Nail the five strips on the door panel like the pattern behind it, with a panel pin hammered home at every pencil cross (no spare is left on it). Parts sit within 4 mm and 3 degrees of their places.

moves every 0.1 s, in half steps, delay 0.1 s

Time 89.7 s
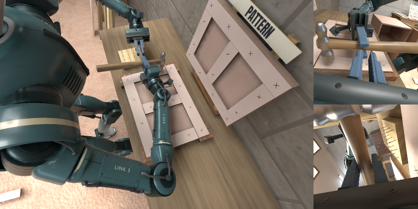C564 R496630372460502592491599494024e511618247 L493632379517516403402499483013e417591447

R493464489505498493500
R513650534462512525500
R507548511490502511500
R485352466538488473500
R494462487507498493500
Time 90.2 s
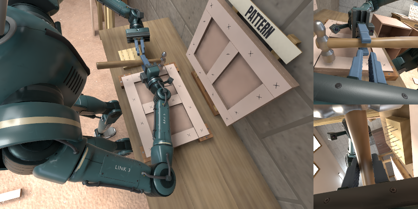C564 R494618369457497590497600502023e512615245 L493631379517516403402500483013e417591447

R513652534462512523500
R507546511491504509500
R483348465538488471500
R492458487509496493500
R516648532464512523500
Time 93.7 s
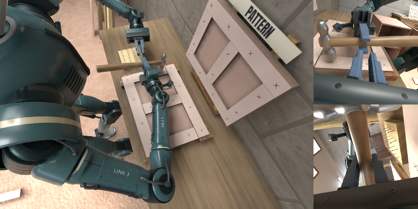C564 R495619367462497592498600502023e511616241 L493632379517516403402500483013e417591447

R513650534460512523500e505512539
R504542513491502507500
R487350464540488473500
R494462485507498493500
R511648534461512521500
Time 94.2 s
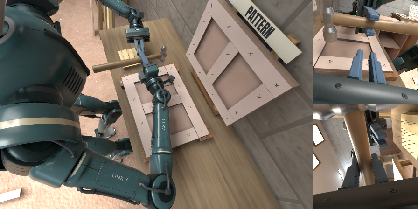C564 R495621367463500593498600499023e511615241 L492631378517516403401500483013e417591447

R504542513493502507500
R487348462540488475500
R494456485507498493500
R513652538459514520500
R509586534470512514500
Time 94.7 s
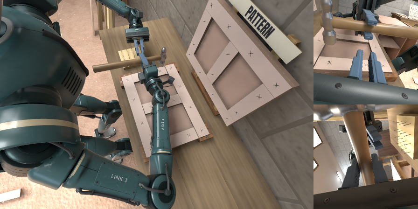C564 R496634370466507594490599489023e511618245 L493631378517516403402500483013e417591447

R494414497504502486500
R488392484510498487500
R495452493507498491500
hold
hold
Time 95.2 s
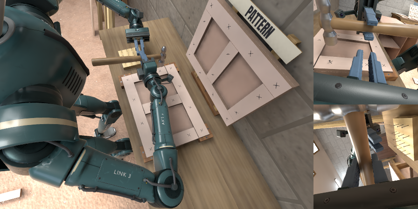C564 R496621370467507594496600491023e515609243 L493632379517516403402500483013e417591447

R490450486519486493500
R485434480529476494500
R506570513490494517500
R522690545455512536500
R505546511491502509500e501506510
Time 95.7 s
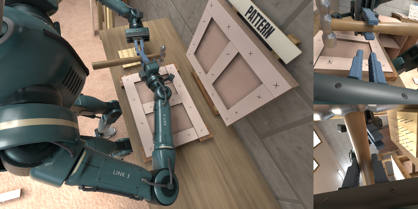C564 R496633372461507592485598486023e512617247 L493632378517516403402500483013e417591447

R483360463536490473500
R496464487505498493500
R513646534462510525500
R504542513493502509500
R483356465538490473500
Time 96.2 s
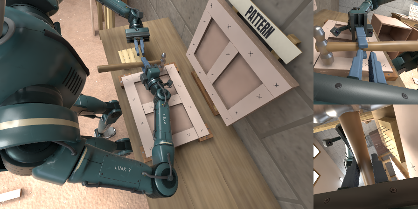C564 R495626370459502591490599493024e512616247 L493632379517516403402499483013e417591447

R494462487507498493500
R515644534462510525500
R506542513493502509500
R483356465538490471500
R494462485507498493500
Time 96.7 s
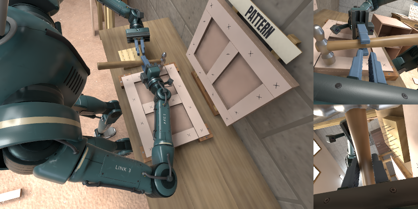C564 R494617368458498591496600500023e512615244 L493631378517516403401500483013e417591447

R514642532462510523500
R504544513491502509500
R483356465538490473500e503476462
R494458485509498493500
R516640532464510523500
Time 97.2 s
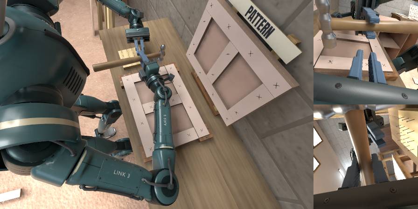C564 R495628370460505592489599490023e513613244 L492631378517516403402500483013e417591447

R506544513491502509500
R483356465538490473500
R494462487507498493500
R516644532462512523500
R505542511493502507500
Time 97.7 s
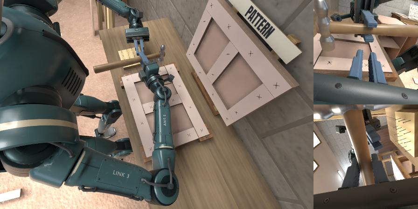C564 R496634372461508592485598486024e512616248 L493631378517516403402500483013e417591447

R483356465538490473500
R494464487507498495500
R516642532462510523500
R505540511493502507500
R483356465538490473500e503474462
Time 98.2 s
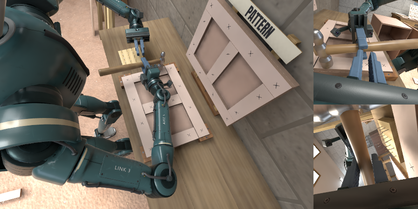C564 R496631372461505592487599489024e511617247 L493632379517516403402499483013e417591447

R494464487507498493500
R515644534462510523500
R505540511493502509500
R485356466538490473500
R496464487505498493500
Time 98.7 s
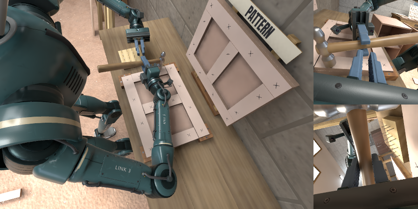C564 R494617368458498591495600500023e512615244 L493631378517516403401500483013e417591447

R515644534462510523500
R504544513493502509500
R483356463538490473500
R494462485507498493500
R515646536460512525500
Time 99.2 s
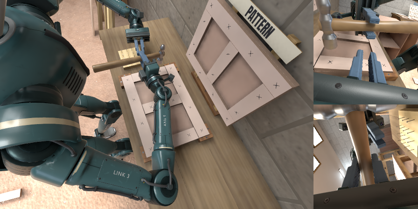C564 R495622368459501591494600496023e512614244 L492631378517516403401500483013e417591447

R509586534470510512500
R488410496508502475500
R484392484513498478500
R493448493
hold
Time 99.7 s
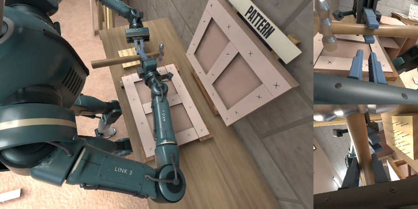C564 R494621371463509593496599489023e516608246 L493631378517516403402500483013e417591447

hold
R499454476521494495500
R504440460533490495500
R519576497492504517500e482536501
R525694540453514534500
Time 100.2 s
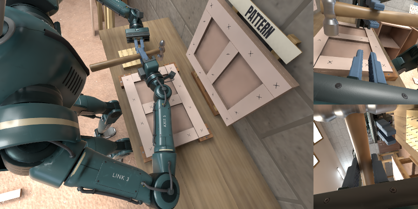C564 R497628369462505592488599490023e512614243 L493631378517516403402500483013e417591447

R504550513489502509500
R483358465538490473500
R494462487507498495500
R514642532462510523500
R504544513491502509500
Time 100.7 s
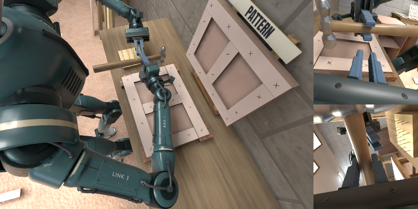C564 R497636372463509593485598485025e512616246 L493632379517516403402500483013e417591447

R485354464538490473500
R494462487507498495500
R513644534462510523500
R504540513493502509500
R485352464538490473500
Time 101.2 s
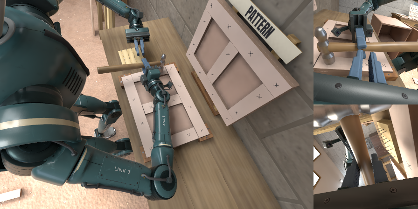C564 R497632371463506593486598488024e511617246 L493632379517516403402499483013e417591447

R494462487507498493500
R515650538458512522500
R508582531472510510500
R491410495508502475500
R484388482515498478500
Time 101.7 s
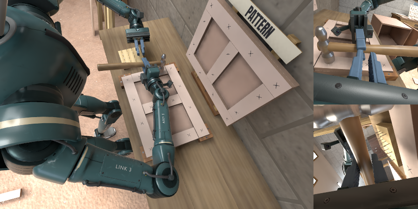C564 R496627371465511593491599485023e515610245 L493632379517516403402500483013e417591447

R493452493
hold
hold
R491460489521488493500e487522494
R490450482531480494500
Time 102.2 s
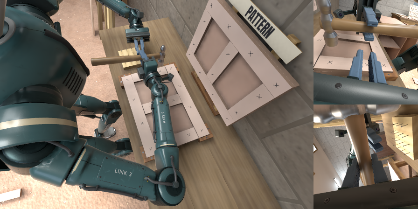C564 R494616369459501591498600498023e515610244 L493631379517516403402500483013e417591447

R510576514493496519500
R524688546454512538500
R503542510491502509500
R485362464536492471500
R496466487507498495500
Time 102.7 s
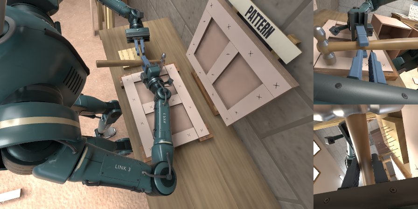C564 R495621370458500591493600497023e512615245 L493632379517516403402500483013e417591447

R515640534462510525500
R504540513493502509500
R485362466538492471500
R494464487507498493500
R517642537458512524500
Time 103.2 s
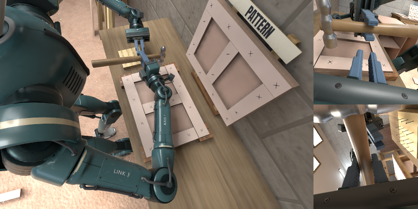C564 R495623370459502591493600495023e512615245 L492631378517516403401500483013e417591447

R510580532472510512500
R490412497508502475500
R484390484514498476500
R491450493
hold
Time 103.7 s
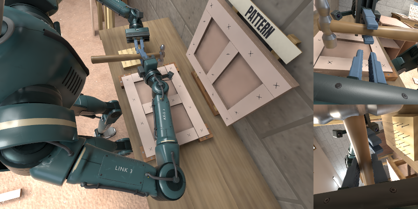C564 R494621372463509592496599488023e516608247 L493632379517516403402500483013e417591447

hold
R514498502504500499500 L489502519506498503500
R527502506505500497500 L480506540510496503500
R537506507505498497500 L471510563516492504500
R544506506505500497500e499508510 L465512576520490505500
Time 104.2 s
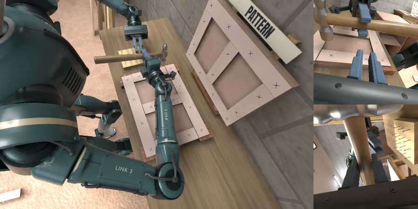C564 R499622373462507592497600491023e515611248 L489633386520523405402499479013e411588448

R550506507506500497500e498510512 L460512585523488505500
R553506509506500497500 L459514589523488505500
R555508510506500497500 L459516589523490507500
R555508508506500497500 L459522587521490507500
R548508507506500497500 L466542570516492504500
